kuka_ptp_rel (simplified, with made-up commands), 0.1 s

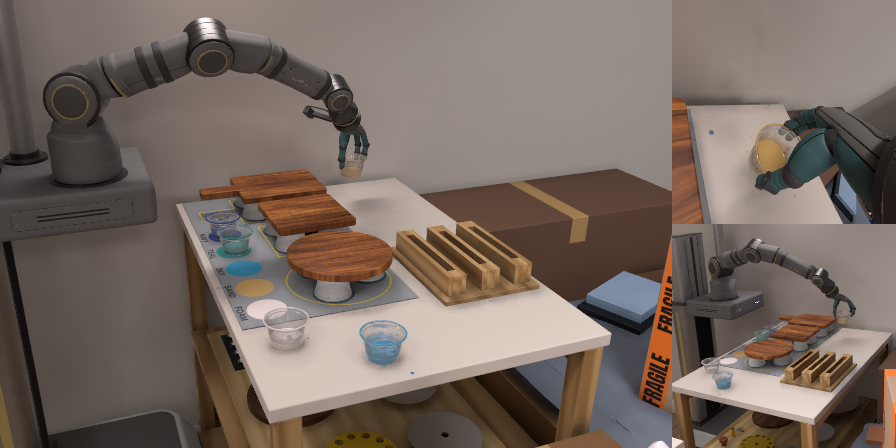R joints 16 65 33 62 -4 30 -37, 657 99 112, -5 9 -100, 83 56 1, 59, tips 13 3 104, 20 73 105, 5 75 106. Torso joints 590. Base. Camera 58 -1397 616, 32 86 -38, 94 -35 0

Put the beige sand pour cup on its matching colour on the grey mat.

PTP_REL {A1 4.91, A2 -2.23, A3 1.89, A4 5.38, A5 0.59, A6 -1.17, A7 -2.51}
GRIP(43.4)
